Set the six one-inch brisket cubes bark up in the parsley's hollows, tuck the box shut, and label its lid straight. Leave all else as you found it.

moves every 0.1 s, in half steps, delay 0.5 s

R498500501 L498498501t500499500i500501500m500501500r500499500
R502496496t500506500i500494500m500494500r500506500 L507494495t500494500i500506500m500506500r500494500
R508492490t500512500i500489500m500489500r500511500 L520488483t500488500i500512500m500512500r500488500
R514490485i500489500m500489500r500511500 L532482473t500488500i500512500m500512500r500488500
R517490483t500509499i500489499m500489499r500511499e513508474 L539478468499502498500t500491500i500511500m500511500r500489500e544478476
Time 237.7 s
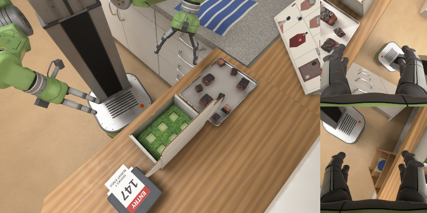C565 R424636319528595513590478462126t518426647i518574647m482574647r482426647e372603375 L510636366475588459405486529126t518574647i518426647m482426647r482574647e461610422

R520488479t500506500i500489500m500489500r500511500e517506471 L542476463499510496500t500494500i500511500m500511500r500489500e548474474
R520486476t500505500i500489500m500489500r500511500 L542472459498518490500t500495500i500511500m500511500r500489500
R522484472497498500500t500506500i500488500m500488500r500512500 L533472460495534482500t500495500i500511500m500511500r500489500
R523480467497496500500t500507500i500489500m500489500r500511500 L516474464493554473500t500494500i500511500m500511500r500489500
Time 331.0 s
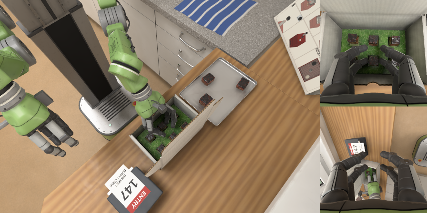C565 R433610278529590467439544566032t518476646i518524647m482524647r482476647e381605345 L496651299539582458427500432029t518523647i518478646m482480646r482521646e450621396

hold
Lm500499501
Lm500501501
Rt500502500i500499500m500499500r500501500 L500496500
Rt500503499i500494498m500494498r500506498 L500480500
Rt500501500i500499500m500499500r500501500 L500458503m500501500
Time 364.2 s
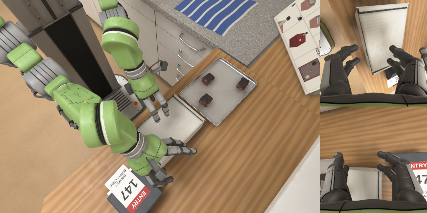C565 R499629262549584476431520430079t518422646i518517647m482517647r482427647e414606324 L489634310524592471550462422073t518544646i518456646m482456647r482544646e453618390

R437490517516548474500t500516500r500511500 L548484523502546486500t500506500i500495500
R435492516518550473500t500512500r500511500 L551488518502550486500t500504499m500499500
R433500515518554473500t500512500r500511500 L556492510502552486500t500502500
R431508514519556472500t500512500r500512500 L560498502503552483500
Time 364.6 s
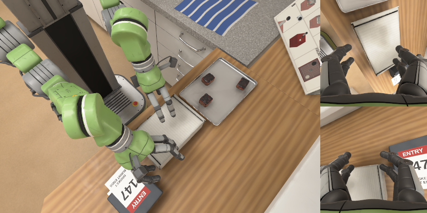C565 R491627264552580471422531446065t518441647i518523647m482523647r482441647e408613328 L494631313523592467532461414108t518562646i518438647m482437647r482563647e456617392

R431520509519556472500t500513500r500512500 L563506495503554483500t500499500
R431530506518556470500t500506500r500512500 L564512490503554483500
R430536505518558470500t500505500r500512500 L566516486503554483500
R438542502518554473500t500505499i500494499m500495499r500505499 L563516483503554483500
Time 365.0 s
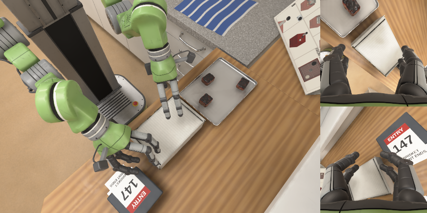C565 R479625267555574462416550478046t518461647i518523647m482523647r482454647e398621335 L504628317520590462498462408126t518574647i518426647m482426647r482574647e460616395

R452546490514540478500t500502500i500500499m500500499r500500499 L559516483502550486500
R469548480510526486500i500501500m500501500r500504500 L553514485502542489500
R485538481504514495500t500499500r500504500 L536510489501530492500
R494524487 L520506493500518493500
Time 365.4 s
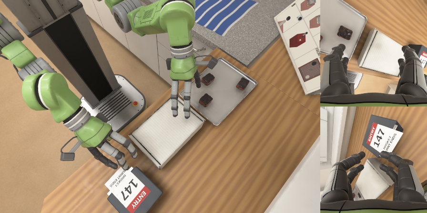C565 R464628269552569450429568518032t518474647i518523647m482523647r482468647e387630344 L517629315514590458459466415126t518574647i518426647m482426647r482574647e468613394

Rr500502500 L506502498499508496500
hold
hold
hold
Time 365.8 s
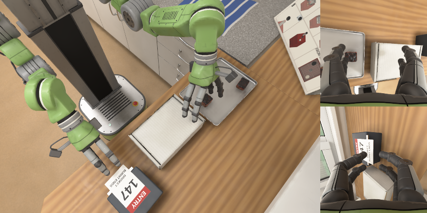C565 R454638267547566442450574544028t518477647i518521646m482522646r482473646e379635351 L529633311507590456429474435126t518574646i518426647m482426647r482574647e477608390

hold
hold
R502500499 L498500501
L498500501
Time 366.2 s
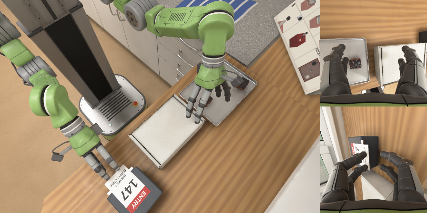C565 R453641265546566441451574545030t518477647i518523647m482523647r482477646e379636352 L532634310506590456423476441126t518574646i518426647m482426647r482574647e479607390

hold
hold
R507498493t500501500i500499500m500499500r500501500
R517498483
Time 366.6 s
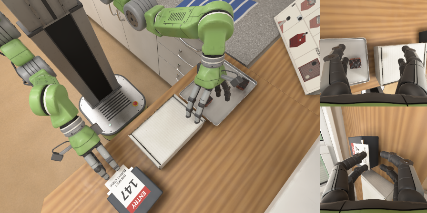C565 R453641265545566441451574545030t518477647i518523647m482523647r482477646e379636352 L532634310506590456423476441126t518574646i518426647m482426647r482574647e479607390

R521498481t500509497i500488496m500488496r500512496
R519500485t500502500i500498500m500498500r500502500
R512500489t500506499i500492498m500492498r500508498
R509498491t500513495i500482493m500482493r500518493
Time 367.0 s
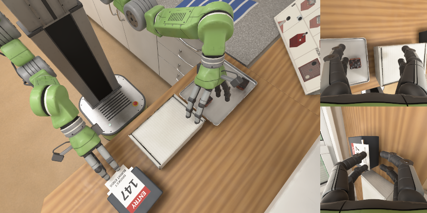C565 R454641264545566441451574545030t518477647i518523647m482523647r482477646e379636351 L532634310506590456423476441126t518574646i518426647m482426647r482574647e479607390

Rt500501500i500498500m500498500r500502500
R500498500t500495502i500506503m500506503r500494503
Rt500490504i500512505m500513505r500491504
Rt500495502i500511504m500508503
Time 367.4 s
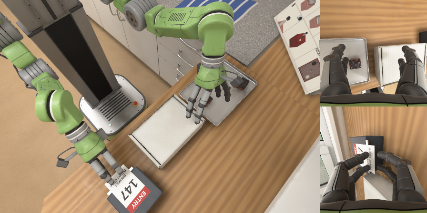C565 R458641260545567441451574545019t518482646i518517645m482517645r482483645e382635348 L532634310506590456423476441126t518574646i518426647m482426647r482574647e479607390

Rt500502500i500505502m500498500r500502500
Rt500505500i500503502m500495500r500506500
Rt500505500i500498500m500494500
Rt500505500i500498499m500495500r500505500
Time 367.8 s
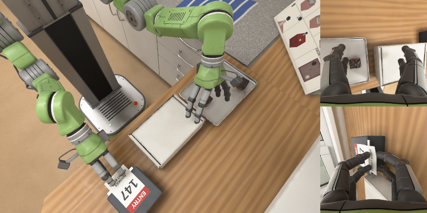C565 R459641259546566441451574545015t518483646i518514645m482514645r482485645e383635347 L532634310506590456423476441126t518574646i518426647m482426647r482574647e479607390

Rt500505500m500495500r500506500
Rt500505500m500494500r500506500
Rt500505500m500495500r500501499
Rt500505500m500494500
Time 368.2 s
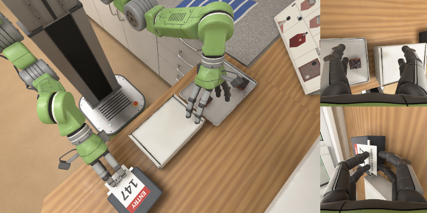C565 R459641259545567441451574545019t518484647i518519647m482516647r482485647e383635347 L532634310506590456423476441126t518574646i518426647m482426647r482574647e479607390

Rt500505500m500495500
Rt500502499i500496499m500496498r500508498
R498496501t500502498i500495499m500495497r500509498
R497482502
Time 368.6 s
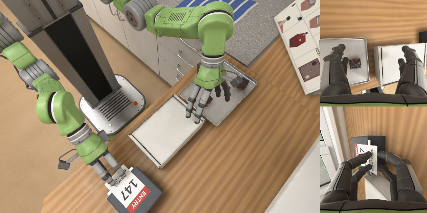C565 R459641259546566441451574545012t518490647i518518646m482510647r482488648e383635347 L532634310506590456423476441126t518574646i518426647m482426647r482574647e479607390

R497466502502500499500
R500442500r500505498
R506424498r500504498
R516418501
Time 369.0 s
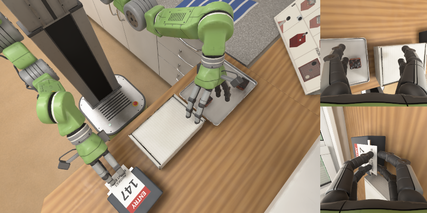C565 R459641259546566441451574545007t518493647i518516646m482507647r482488647e383635347 L532634310506590456423476441126t518574646i518426647m482426647r482574647e479607390

R526422509
R541444537500502500500
R554470567500504500500
R560488585500504500500
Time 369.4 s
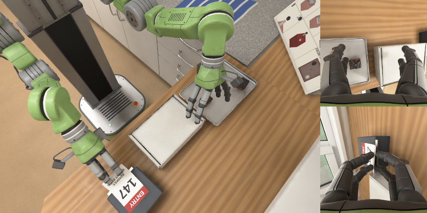C565 R459632259546566441451574546002t518495645i518513645m482505646r482492646e385633345 L532634310506590456423476441126t518574646i518426647m482426647r482574647e479607390

R559498591500504500500
R557502592500504500500
R557502589500504500500
R558504584500504500500
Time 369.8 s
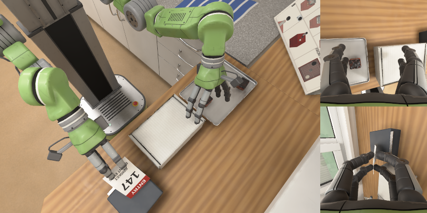C565 R466619263545566441452574546002t518495645i518513645m482505646r482492646e392627340 L532634310506590456423476441126t518574646i518426647m482426647r482574647e479607390

R557508578500504500500
R552512564
R547516553
R532514536
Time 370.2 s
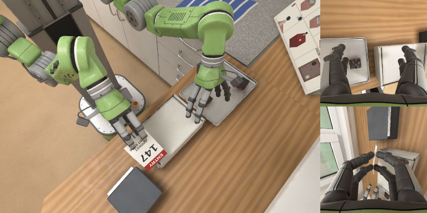C565 R479619282543566439453574548002t518495645i518513645m482505646r482492646e398626347 L532634310506590456423476441126t518574646i518426647m482426647r482574647e479607390

R518508522
hold
R500500503
hold
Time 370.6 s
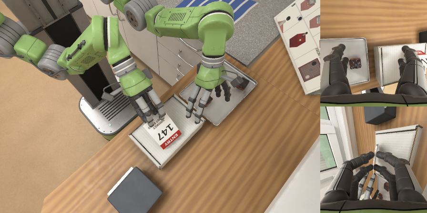C565 R491621297541566438454574549002t518495645i518513645m482505646r482492646e404625353 L533634310506590456423476441126t518574646i518426647m482426647r482574647e479607390

hold
hold
hold
R496498501
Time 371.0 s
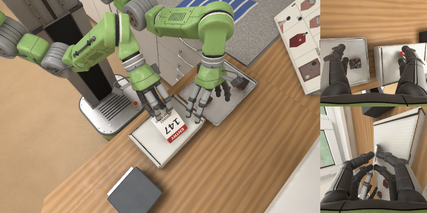C565 R495623301542566438454574549002t518495645i518513645m482505646r482492646e406624354 L532634310506590456423476441126t518574646i518426647m482426647r482574647e479607390

hold
R496498501
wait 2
R496516505 L493500490
R494534509500498500500 L490502478
R491542511 L485504471
R490538510 L480506468
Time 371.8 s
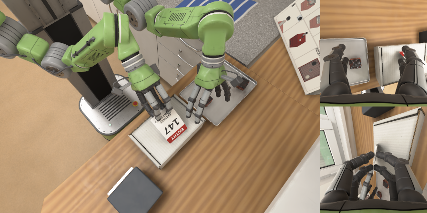C565 R494623301542566438454574549002t518495645i518513645m482505646r482492646e406625354 L532634310506590456423476441126t518574646i518426647m482426647r482574647e479607390

R488534511 L471514462
R488530511 L463520460
R490524510 L467516467
R493516507 L478508479
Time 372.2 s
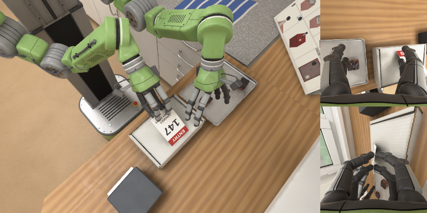C565 R494627302542566438453574548002t518495645i518513645m482505646r482492646e404626355 L531635307506590456423476441126t518574646i518426647m482426647r482574647e479607388

R495508506 L490502492
hold
hold
hold
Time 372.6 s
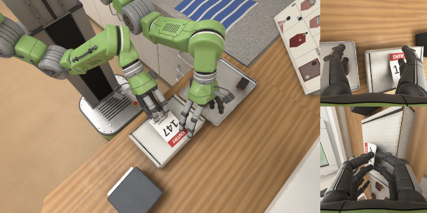C565 R492634304542566438453574548002t518495645i518513645m482505646r482492646e400630357 L525638299506590456423476441126t518574646i518426647m482426647r482574647e477607385

hold
hold
hold
L496498501
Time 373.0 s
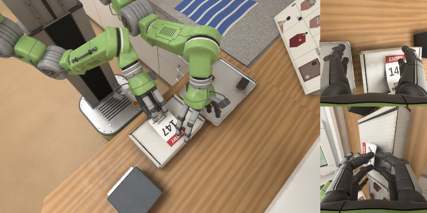C565 R491636305542567438453574548002t518495645i518513645m482505646r482492646e398631357 L524639298506590456423476441126t518574646i518426647m482426647r482574647e476608384

hold
hold
hold
R497500500500496500500 L497506500
R496500498500494497500 L496514498
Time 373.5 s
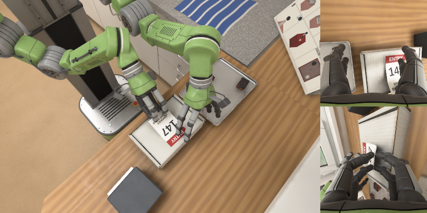C565 R491636305542567438453574548002t518495645i518513645m482505646r482492646e398631357 L524639298506590456423476441126t518574646i518426647m482426647r482574647e476608384

L495520496
R497498500500498500500 L496520498
R497498500 L497518500
L498516501
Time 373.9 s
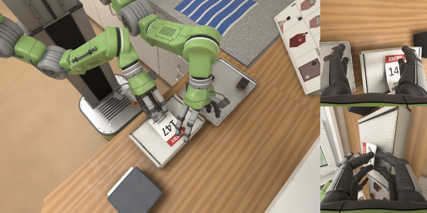C565 R492636305542567438453574548002t518495645i518513645m482505646r482492646e398631357 L524639298506590456423476441126t518574646i518426647m482426647r482574647e476608384

L498514501
R498500501501500502500 L498516501
R499502498509500509500
R500502497516500516500 Lr500496502
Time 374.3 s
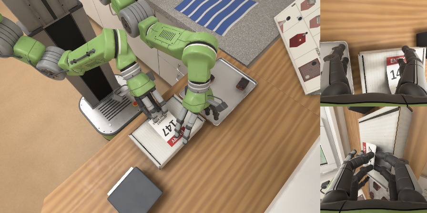C565 R491636304545566440452574547002t518495645i518513645m482505646r482492646e397631357 L523643297506590456423476441126t518574646i518426647m482426647r482574647e475609384

R500500497521500520500 L496510501r500495502
R500502497524500520500 Lr500494503
R500502497523500518500 L496508501r500493503
R499502498520500518500 Lr500492503
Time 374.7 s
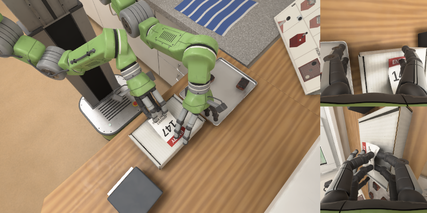C565 R491636304544567440451573547002t518495645i518513645m482506646r482492646e397631357 L523645297505589455423475441126t518574646i518426647m482426647r482578645e475610384

R499500498515500514500 Lr500491503
R499500498510500510500 Lr500491504
Lr500490504
hold
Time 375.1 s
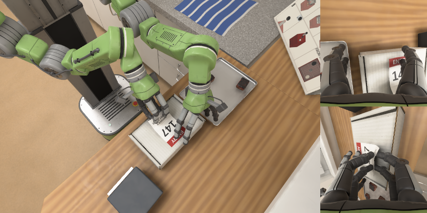C565 R492638304533581452442558557002t518495645i518513645m482506646r482492646e405626353 L524645297505589455423474441126t518574646i518426647m482426647r482578645e475610384

Lr500489504
Lr500489504
Rm500497499r500503499 Lr500488504
Rm500499500r500501500
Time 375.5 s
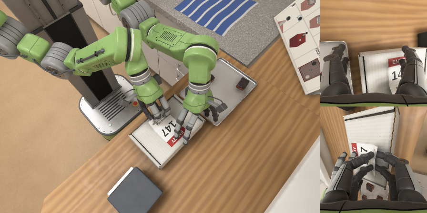C565 R492638304526588459438547562002t518495645i518513645m482506646r482492646e410620350 L523645297505589455423474441126t518574646i518426647m482426647r482577645e475610384

Rt500499500i500501500m500501500r500499500 Lr500488505
Rt500498500i500502500m500501500 Lr500488505
Rt500497500i500503500m500502500r500498500 Lr500487505
Rt500497500i500503500m500503500r500497500
Rm500503500r500497500 Lr500486505
R498498501i500499500m500503500
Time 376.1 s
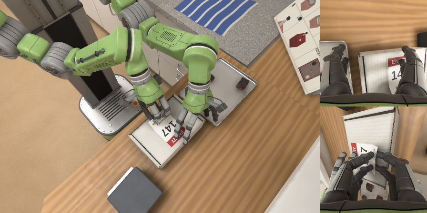C565 R492638304526588459438547562002t518495645i518513645m482506646r482492646e411620350 L523645297504589455423474441126t518574646i518426647m482426647r482576645e475610384

R497498502t500499500i500498500 Lr500486505
R495498503i500496500m500502499 Lr500485505
R493498507i500496500
R491496509
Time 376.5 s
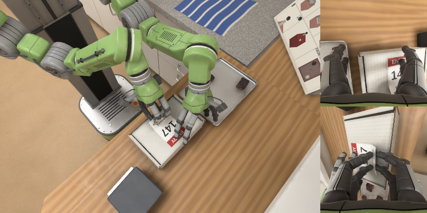C565 R491638304526588459438547562007t518492645i518515645m482508646r482490646e411620350 L523645297504589454423474441126t518574646i518426647m482426647r482576646e475610384

R489496512
R488496514 Lr500484505
R487494516
R485494518m500501499
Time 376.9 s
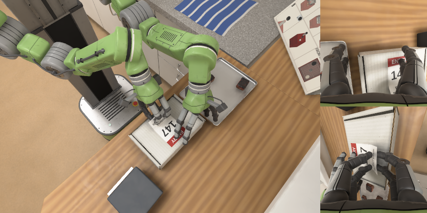C565 R491638304526588459438547562008t518490645i518514645m482510647r482488646e410620350 L523645297504589454423474441126t518574646i518426647m482426647r482576646e475610384

R484494519
R483498517t500498500i500501500m500503500r500499500 Lr500484505
R484502516t500497501i500502501m500503501r500498500
R491500509t500497501
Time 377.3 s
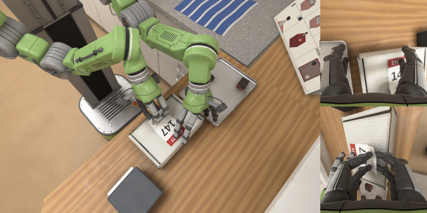C565 R490639305525588459438547563005t518490645i518511645m482510646r482488646e409621351 L523645297504589454423473442126t518574646i518426647m482426647r482575646e475610385

R497500502t500498501i500502501
hold
hold
Rt500499500
